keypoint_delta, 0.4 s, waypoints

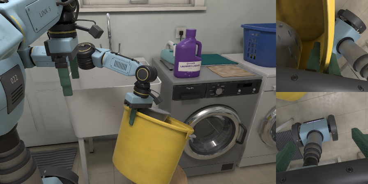R -184 188 465, 0 100 0, 15 0 -99, 110. L -24 438 634, -26 95 -17, -78 -31 -55, 9. Camera 1264, 0 43 90, 100 1 0

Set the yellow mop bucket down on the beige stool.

R499500500 L500518500504506527495499510
